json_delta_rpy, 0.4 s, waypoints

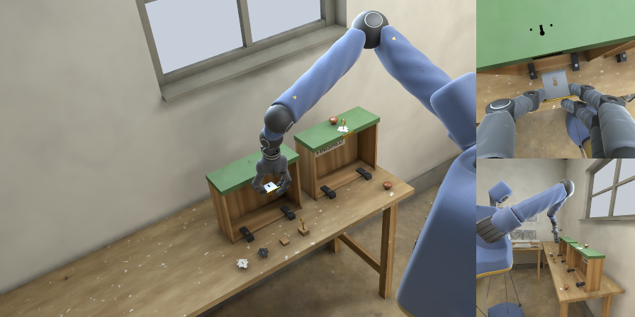R 696 108 243, 20 -7 -98, -48 -88 -3, 31, tips 0 -28 176, 15 31 178, -15 21 176. Base. Camera -236 947 1268, 65 -50 -57, -68 -72 -15

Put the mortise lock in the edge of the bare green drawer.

{"arm": {"position": {"x": 15.0, "y": -4.1, "z": 30.0}, "rotation": {"roll": -0.6, "pitch": 0.0, "yaw": 0.0}, "grip": 0.11, "thumb": {"thumb_x": 0.0, "thumb_y": 7.7, "thumb_z": -2.1}, "index": {"index_x": 0.0, "index_y": -12.1, "index_z": -3.0}, "middle": {"middle_x": 0.0, "middle_y": 0.4, "middle_z": 0.3}}, "base": {"forward": -0.2, "left": -0.1, "turn_left": 0.0}}
